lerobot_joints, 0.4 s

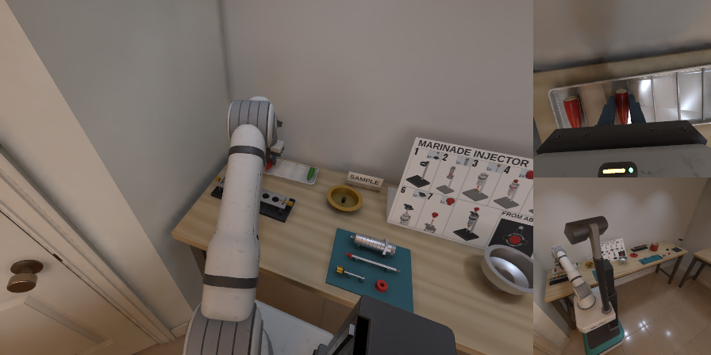R joints 73 55 70 -5 44 22, 255 -691 25, -1 -20 -98, -100 2 0, 22. Torso joints 516. Base. Head -67 43. Camera -44 73 693, 28 -67 -68, -92 -39 0
{"j1.pos": 73.1, "j2.pos": 55.1, "j3.pos": 69.6, "j4.pos": -5.4, "j5.pos": 44.5, "j6.pos": 21.8, "grip.pos": 20, "t1.pos": 516.3, "forward.pos": 0.0, "left.pos": 0.0, "turn_left.pos": 0.0, "pan.pos": -67.3, "tilt.pos": 43.0}

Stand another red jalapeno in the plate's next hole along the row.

{"j1.pos": 74.5, "j2.pos": 48.3, "j3.pos": 75.2, "j4.pos": -4.3, "j5.pos": 45.3, "j6.pos": 17.1, "grip.pos": 18, "t1.pos": 516.4, "forward.pos": 0.1, "left.pos": 0.0, "turn_left.pos": 0.0, "pan.pos": -67.2, "tilt.pos": 43.1}
